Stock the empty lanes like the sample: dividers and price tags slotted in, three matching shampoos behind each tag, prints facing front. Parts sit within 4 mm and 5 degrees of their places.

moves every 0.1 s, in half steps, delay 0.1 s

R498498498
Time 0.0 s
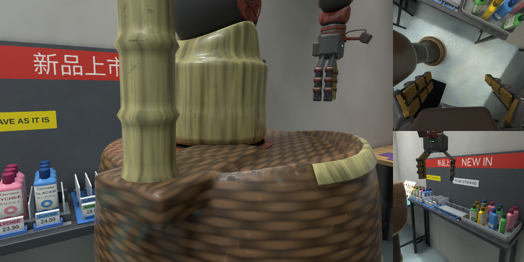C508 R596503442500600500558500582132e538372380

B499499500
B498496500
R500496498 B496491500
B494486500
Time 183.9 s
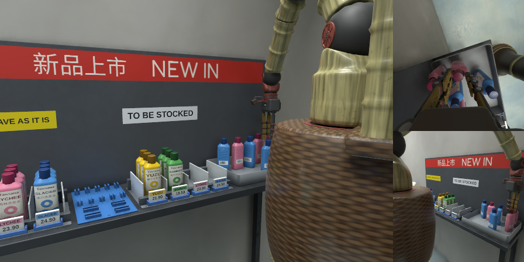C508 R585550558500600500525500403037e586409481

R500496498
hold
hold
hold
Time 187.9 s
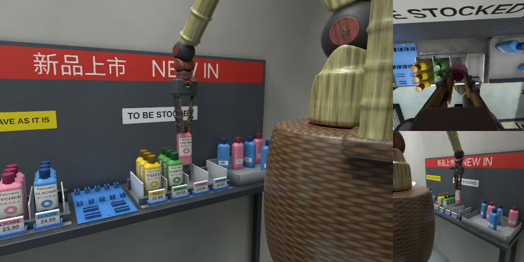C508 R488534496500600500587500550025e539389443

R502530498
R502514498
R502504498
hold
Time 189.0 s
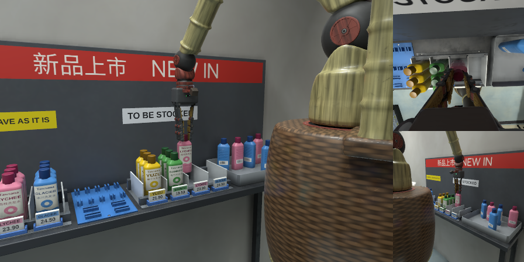C508 R489538497500600500587500550025e538392445

hold
R502508502
R502522504
R502534504
R502534502
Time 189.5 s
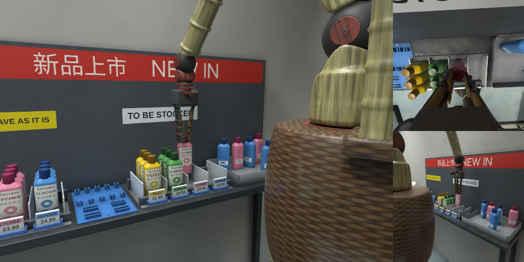C508 R489542497500600500587500550025e536395448

R502530500
R502522498502498500500
R502514498
R502508498
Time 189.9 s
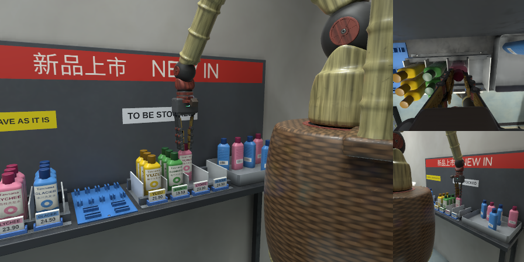C508 R489549498500600500586500550025e534398449

hold
hold
R502500498498500500512
hold
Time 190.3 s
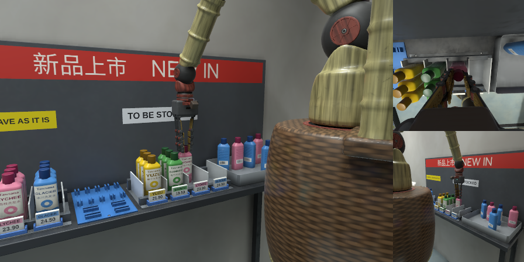C508 R489550498500600501586500551025e534399450

hold
hold
hold
hold
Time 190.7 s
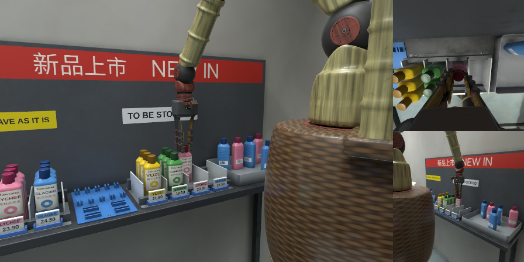C508 R489550498500600500586500551030e534399450

R502496498
hold
R502492498
R504472500
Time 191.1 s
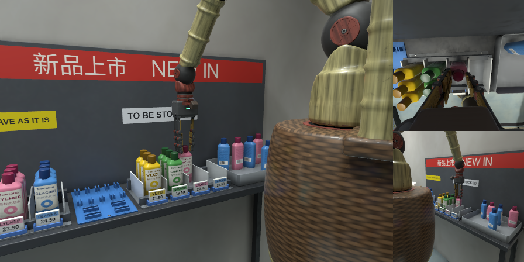C508 R489550498500600500586500551038e534399450

R508448505
R526434521504500502500
R550434539504502502500
R571450557504502502500
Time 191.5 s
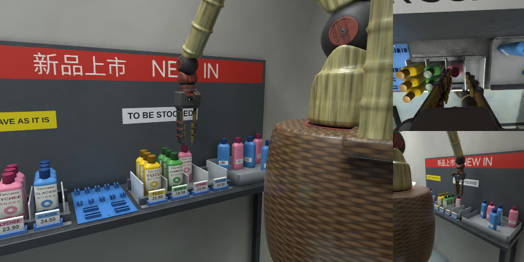C508 R494539502499600502586500550038e541391447

R582470570506500503500
R587490573506500503500
R587496575506500503500
R587498573506500503500
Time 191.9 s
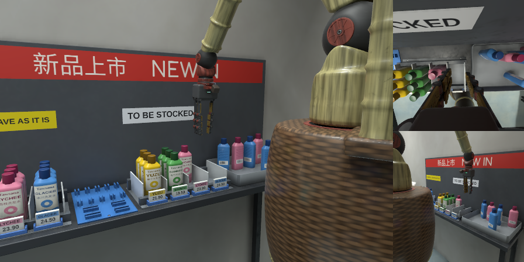C508 R511535517496600505587501550038e551389452

R587498573508500503500
R588496571508502501500
R588496571508502501500
R586496571508500503500
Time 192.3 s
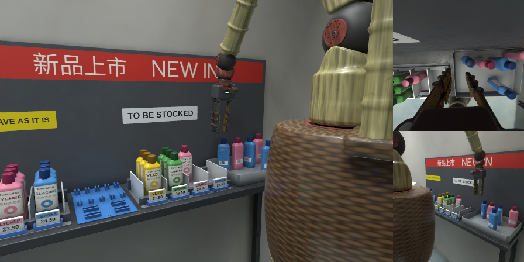C508 R529535533494599509587501549038e561391459

R586498571508500503500
R585496573508500503500
R585496573508500501500
R586496571508502501500
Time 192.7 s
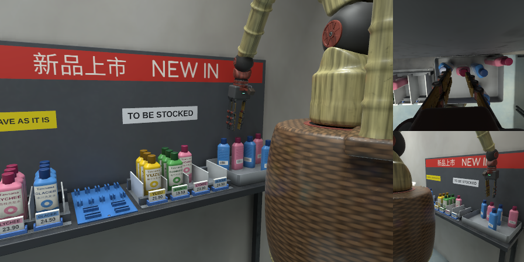C508 R548535549491599514587501550038e571394466

R586496571508502503500
R586498571508500503500
R586502569508500503500
R576506562508500503500
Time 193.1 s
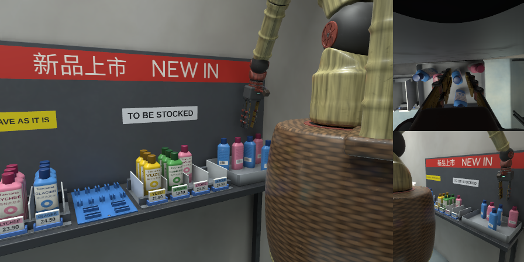C508 R566536565489598518587501549038e580399473

R563510550
R539518530504502500500
R517524514
R504516500
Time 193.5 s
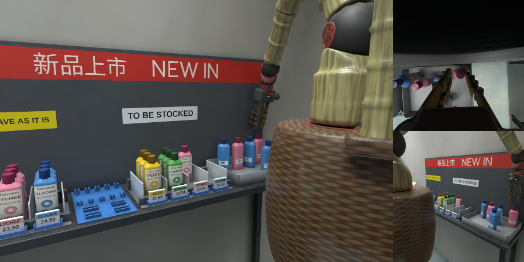C508 R575540573488597520587501549038e585405478

R498504496
hold
hold
hold
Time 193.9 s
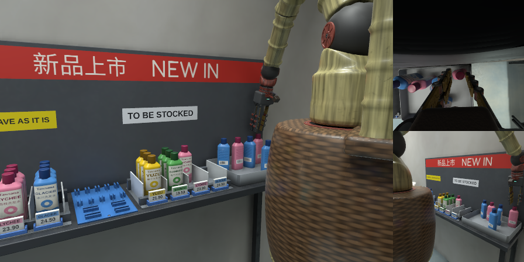C508 R575541573488597521587500549038e585405478

R502498498
hold
hold
R498494496
R499494494
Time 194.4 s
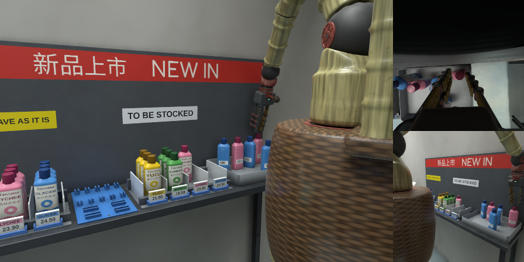C508 R575541573488597521587500549038e585405478

hold
hold
hold
R504508496
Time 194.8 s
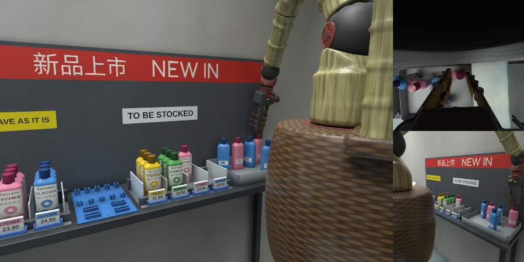C508 R575541572488597521587500549038e585405478

R507520495
R505530494
R502532498
R500528496
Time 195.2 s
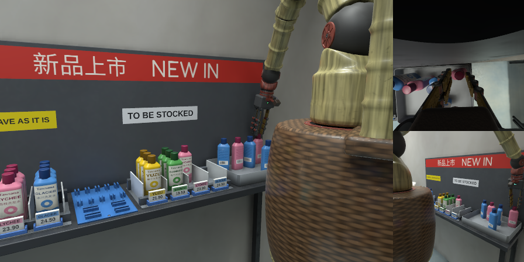C508 R576547572488597521587501549038e586409480

R500520496
R500504496502498500500
hold
R500496496
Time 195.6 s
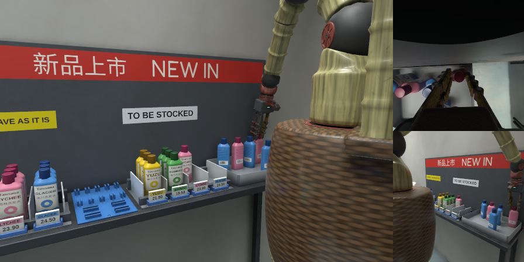C508 R576550572488597521587500549038e586410481

hold
R500496498500500500481
R500496496
R500496496
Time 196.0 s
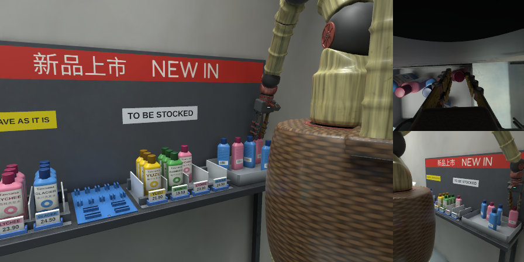C508 R576550572488597521587500549038e586411481

hold
hold
hold
hold
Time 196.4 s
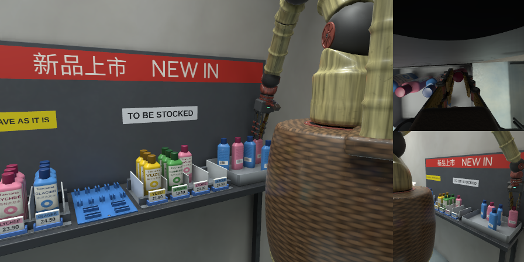C508 R576550572488597521587500549026e586411481

hold
R500492496500500500492
R500472496
R500446498
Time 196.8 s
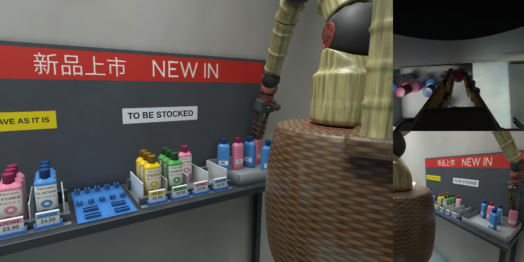C508 R576549572488597521587501549025e586410481

R500416500
R500398496
R502386498
R498386496500498500500
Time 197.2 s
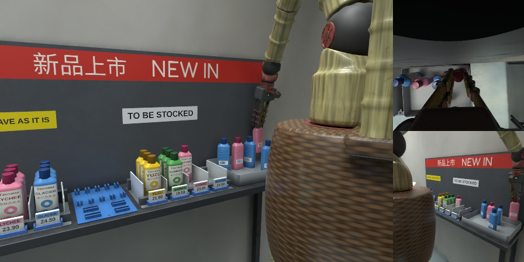C508 R575533572488597521587500549025e586402476

R485392485500486500500
R471402469500470500500
R455430449500454500500
R444454440500442500500
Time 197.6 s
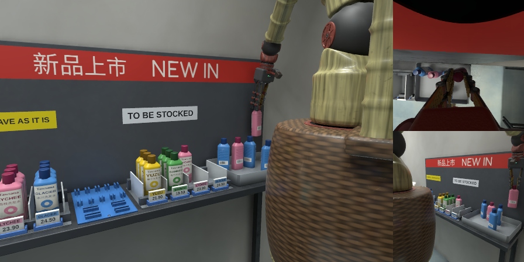C508 R570511567484597519576500565025e584388464

R438478434500436500500
R438486436500436500500
R438494434498436500500
R438494436498436502500
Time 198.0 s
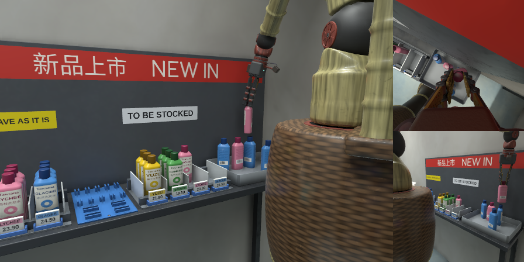C508 R559509555479597511544499590025e582385459

R440496434498436502500
R440496434500436500500
R438496434500436500500
R438496432500436502500
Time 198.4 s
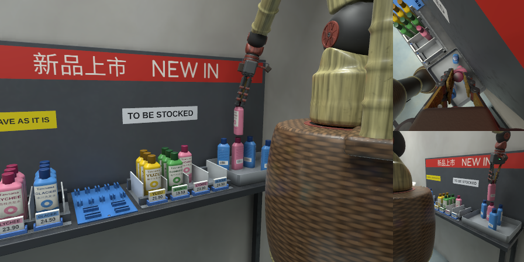C508 R544509540477597499494500600025e576383455

R440494436500436502500
R440496436500436500500
R440496434500436500500
R440496434500436502500
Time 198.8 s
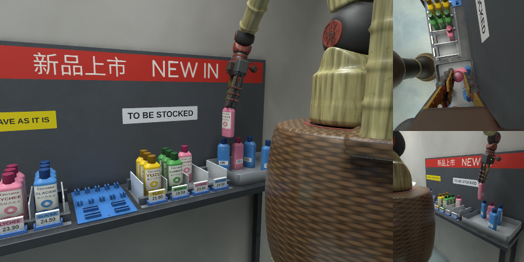C508 R531509527480597488449500586025e570382452

R442494434498438502500
R442494436498438500500
R440494436500438500500
R440496436500436502500
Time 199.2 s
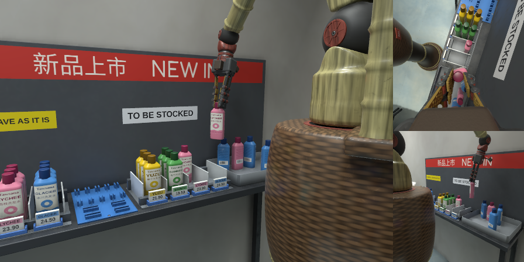C508 R518509514487597480416500555025e562382448

R442496434500436502500
R442498436500438502500
R442506436498438500500
R442518436498438500500
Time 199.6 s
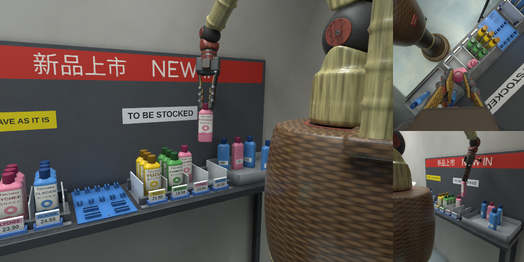C508 R506509501498597476401500511025e554382444

R444542440500442500500
R451564447500448502500
R466580461500462502500
R480580476500478502500
